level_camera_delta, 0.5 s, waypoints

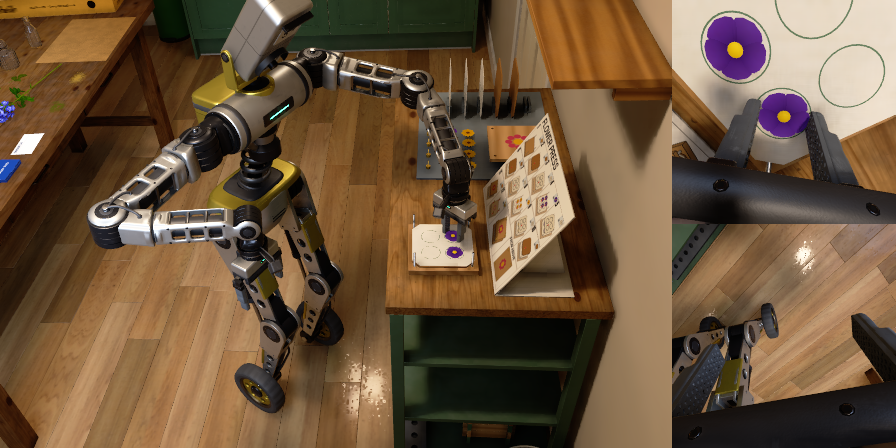R -261 1128 1050, 0 100 0, -59 0 -81, 110. L 223 1213 1295, 0 100 0, -65 0 76, 40. Base. Camera 1253, -5 67 74, 100 8 0

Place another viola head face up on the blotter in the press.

L500499500500500500512 B500500500
